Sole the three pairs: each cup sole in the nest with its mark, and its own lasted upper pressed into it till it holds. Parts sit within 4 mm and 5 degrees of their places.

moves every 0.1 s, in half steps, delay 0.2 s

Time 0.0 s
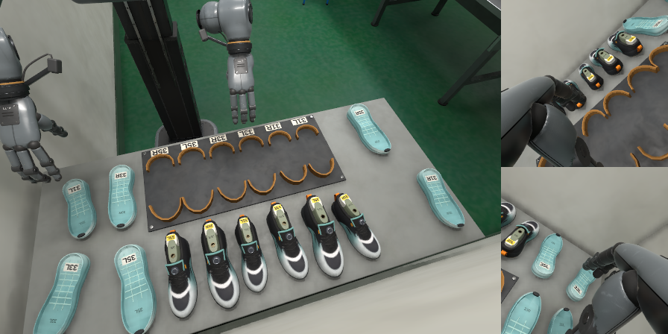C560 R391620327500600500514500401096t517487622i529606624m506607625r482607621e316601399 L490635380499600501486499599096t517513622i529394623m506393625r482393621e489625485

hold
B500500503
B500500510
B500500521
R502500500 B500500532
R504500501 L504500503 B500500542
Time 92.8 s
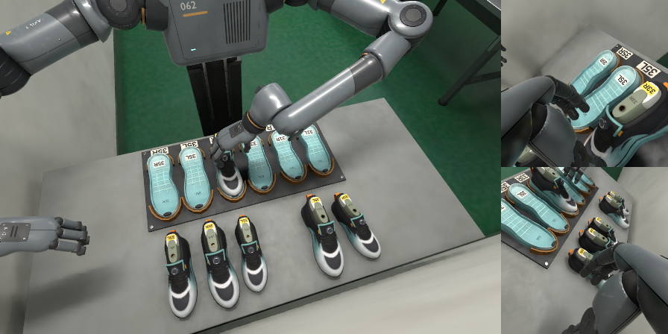C560 R396638282486599497597514519073t517502623i528591625m506591625r483591621e366588360 L492655350502600499597499525067t517495623i527412625m506412624r484411621e591584394

L587512440t500502500i500498500m500498500r500498500
L588514438496498499500
L589514439t500502500i500498500m500498500r500498500
L587512440r500499500
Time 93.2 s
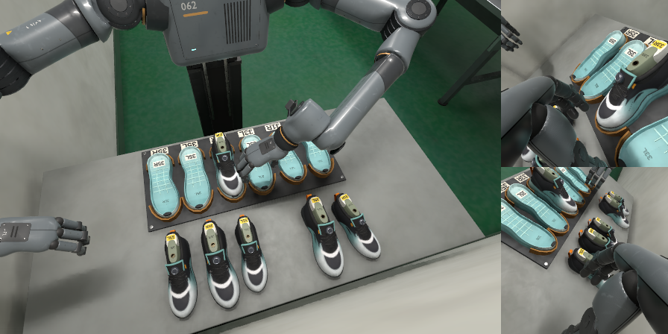C560 R396637282486599497597514519073t517502623i528591625m506591625r483591621e366588360 L511657336502600497597499525070t517497624i527410625m506410624r483409621e594587401

L588512438498500499500t500502500i500498500m500498500r500499500
L587514440496500499500r500499500
L587512440i500498500m500498500r500498500
L587514440496498499500i500499500m500499500
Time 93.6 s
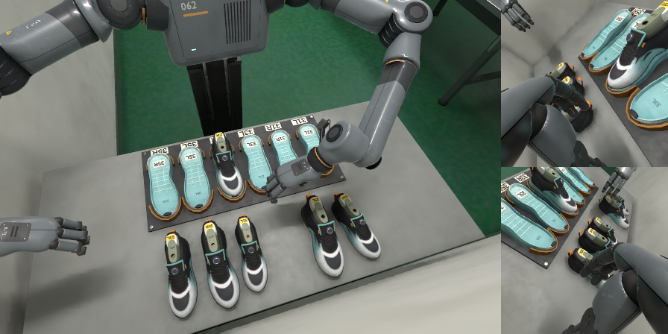C560 R396637282486599497597514519073t517502623i528591625m506591625r483591621e366588360 L529659324502600496597499525074t516498624i528408625m506408624r483408621e594589402

L583516441t500501500
L576518447
L560516459496500499500
L533508477
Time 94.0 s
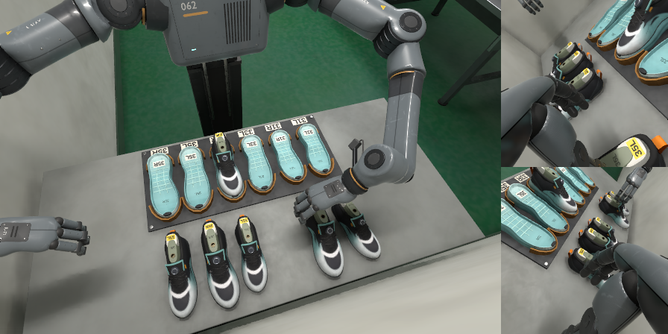C560 R396637282486599497597514519073t517502623i528591625m506591625r483591621e366588360 L550663309502600494597500526076t516500623i528407625m506407624r483407621e590595396

L511502493
hold
hold
hold
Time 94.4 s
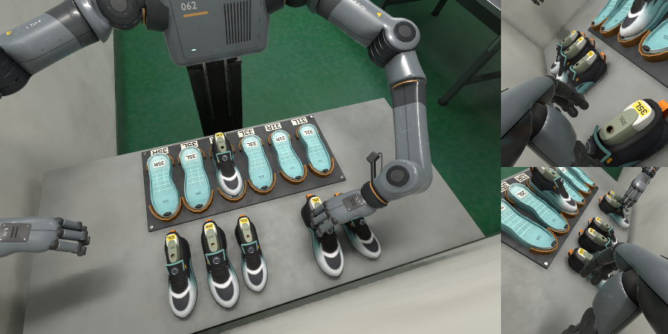C560 R396637282486599497597514519073t517502623i528591625m506591625r483591621e366588360 L556665305502600492597500525077t516500623i528407625m506407624r483406621e589596395

hold
hold
L499502497
hold
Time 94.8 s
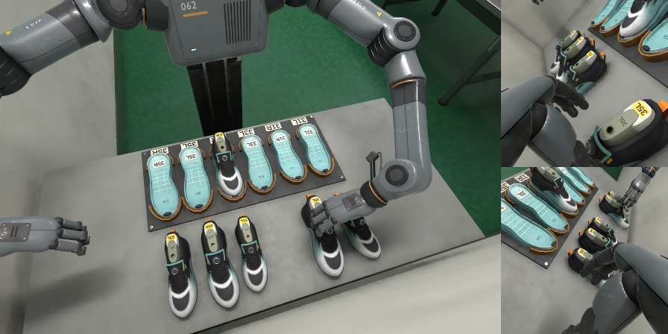C560 R396637282486599497597514519073t517502623i528591625m506591625r483591621e366588360 L556664305502600492597500525077t516500623i528407625m506407624r483406621e589596395

L500500500
hold
hold
L500526494502498501500
L500552487
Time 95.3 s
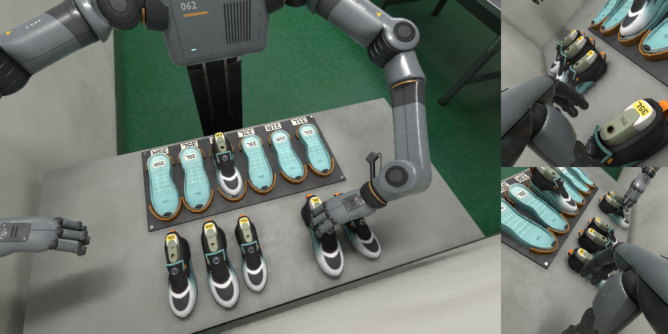C560 R396637282486599497597514519073t517502623i528591625m506591625r483591621e366588360 L556665305502600492597500525077t516500623i528407625m506407624r483406621e589596394

L500566487
L501568492t501497500i500502500m500503500r500502500
L501566498t501496500m500501500r500504500
L500554500t501486501i500507501m500504500r501506500
